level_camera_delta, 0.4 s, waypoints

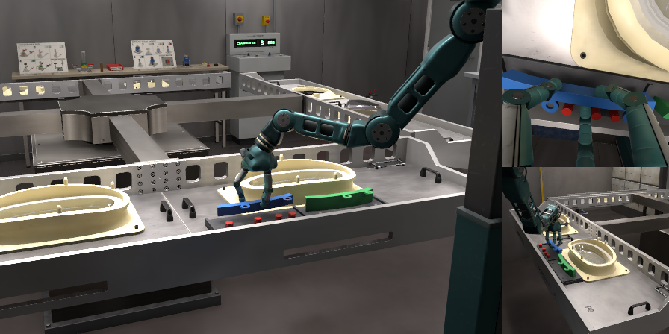R 26 555 1510, 1 100 -3, 100 -1 3, 43, tips 0 -48 154, 21 12 153, -15 8 155. Base. Camera 1523, 0 29 96, 100 0 0

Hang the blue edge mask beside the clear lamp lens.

R563433561505505512484t500505499i495497497m511494495 B500500500
